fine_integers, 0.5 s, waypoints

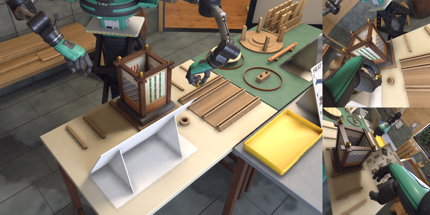R 531 35 319, 0 -1 -100, -3 100 -1, 34, tips 15 22 124, 24 71 125, 6 71 125, -10 40 66, -21 39 59. L 407 488 227, -1 2 -100, 26 96 1, 11, tips 17 -37 123, 23 -64 124, 4 -63 123, -10 -40 66, -21 -39 60. Base. Camera 1399 505 980, -73 -13 -67, -18 98 1
53133,3522,31948,440,-31362,171,3412,1459,2233,12394,2396,7144,12548,633,7145,12518,-985,4022,6609,-2104,3870,5950,40667,48831,22678,-4164,-31051,-228,1127,1715,-3676,12347,2347,-6353,12376,434,-6254,12273,-993,-4023,6609,-2109,-3875,5986,0,0,0

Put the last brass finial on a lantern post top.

53121,3524,31951,439,-31367,167,3384,1457,2245,12394,2393,7151,12546,628,7101,12508,-989,4025,6643,-2075,3860,5944,37374,42574,28559,-12448,-28606,-203,0,1752,-5527,11577,2225,-5481,12088,449,-5501,11958,-999,-3978,6591,-2083,-3865,5992,7,3,-3
